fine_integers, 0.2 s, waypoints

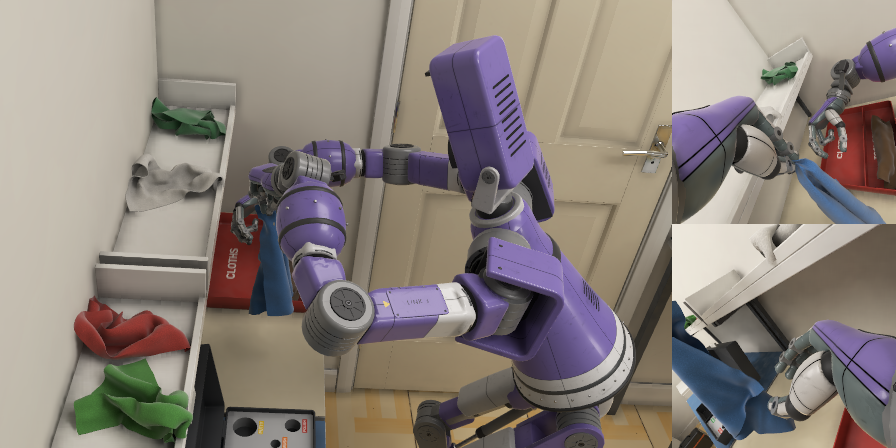R 579 -105 219, -47 80 -38, 86 50 0, 31, tips 15 24 124, 24 70 126, 6 70 125, -10 40 66. L 536 6 383, 15 -15 -98, -70 68 -21, 0, tips 15 -41 125, 25 -49 125, 7 -46 125, -10 -43 56. Base. Camera 242 1267 1305, 10 -80 -59, -98 -19 9
57886,-10454,21938,-10060,-17550,-6785,3127,1454,2376,12434,2399,7000,12556,647,7006,12534,-991,4002,6600,53601,604,38309,-11875,28087,-3007,0,1531,-4083,12508,2523,-4911,12537,733,-4602,12487,-997,-4340,5560,0,0,0

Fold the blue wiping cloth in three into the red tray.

57161,-8472,21778,-9918,-17342,-6900,3162,1466,2352,12437,2414,6940,12568,645,7024,12540,-989,4002,6610,53594,603,38330,-11873,28088,-3010,0,1735,-6064,11737,2121,-3967,12175,546,-3889,12076,-996,-4346,5558,6,-16,1
